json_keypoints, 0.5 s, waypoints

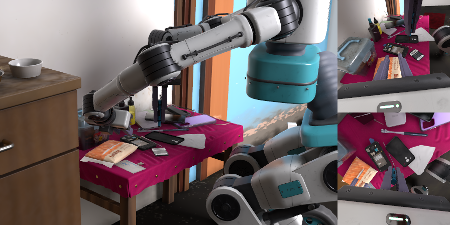R 429 -37 95, 0 0 -100, -93 -37 0, 13. L 509 77 80, -1 -82 -57, -100 1 0, 30. Base. Camera -95 1618 706, 27 -91 -32, -96 -29 2
{"right": {"points": [429.2, -37.3, 215.3, 444.2, -31.4, 95.3, 413.7, -43.6, 95.3]}, "left": {"points": [510.1, 175.2, 148.5, 484.0, 76.9, 80.1, 533.9, 76.2, 80.3]}, "base": [0.0, 0.0, 0.000]}

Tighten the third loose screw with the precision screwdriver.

{"right": {"points": [410.0, -74.2, 209.5, 411.6, -64.2, 89.5, 408.3, -83.9, 89.5]}, "left": {"points": [510.1, 175.3, 148.4, 484.1, 77.0, 80.0, 533.9, 76.4, 80.1]}}
